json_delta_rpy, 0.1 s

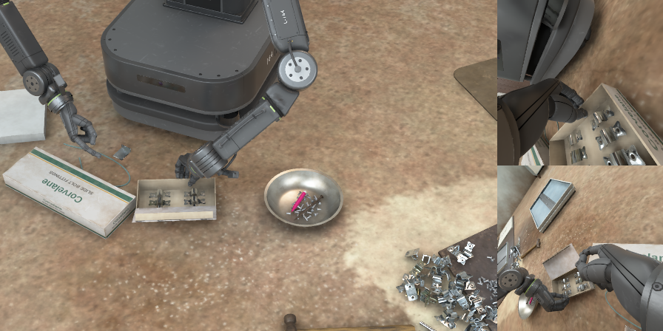R 455 -41 207, -30 91 -30, 82 8 -56, 0, tips 27 66 80, 24 92 102, 5 34 54, -8 32 49, -18 32 46. L 372 144 34, 15 -27 -95, 87 50 0, 0, tips 13 -38 104, 18 -49 105, 3 -51 105, -11 -52 102, -23 -47 92. Camera 1614 775 1482, -66 -25 -71, -36 93 1

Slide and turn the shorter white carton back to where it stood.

{"left": {"position": {"x": 8.7, "y": 4.1, "z": 0.2}, "rotation": {"roll": 0.1, "pitch": -0.3, "yaw": 3.9}}}
